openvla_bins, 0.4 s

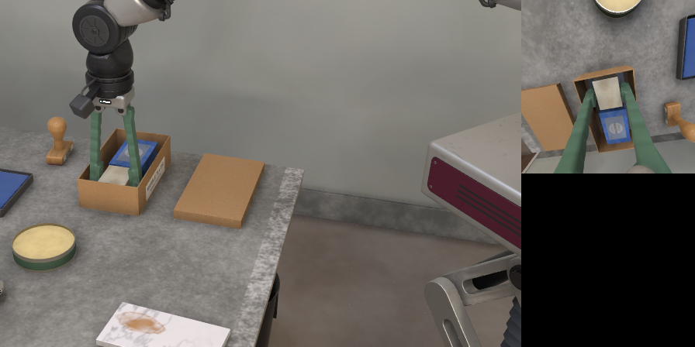R -227 9 1217, -4 85 52, -98 -13 14, 47. Camera 689, 5 -85 -52

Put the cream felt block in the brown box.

129 110 117 128 128 128 125
